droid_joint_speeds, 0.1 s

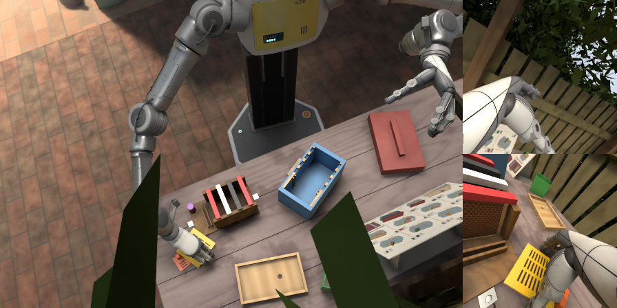R joints 31 53 -31 46 -79 56 111, 650 -479 22, -5 0 -100, 75 66 -4, 104, tips 8 -13 131, 25 116 133, 6 117 133, -11 117 130. L joints 53 72 -34 136 32 -53 136, 622 148 594, 42 -85 -30, -91 -40 -13, 104, tips 9 10 133, 25 -112 135, 6 -113 135, -11 -113 131. Torso joints 811. Base. Camera 1016 -275 1405, -45 0 -90, 22 97 -11

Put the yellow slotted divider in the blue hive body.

[0.00, 0.00, 0.00, 0.00, 0.00, 0.00, 0.00, 0.00, 0.000, 0.000, 0.000, 0.000, 0.000, 0.000, 0.000, 0.000, 0.000, 0.000, 0.000, 0.000, 0.00, 0.00, 0.00, 0.00, 0.00, 0.00, 0.00, 0.00, 0.000, 0.000, 0.000, 0.000, 0.000, 0.000, 0.000, 0.000, 0.000, 0.000, 0.000, 0.000, 0.000, 0.000, 0.000, 0.00]
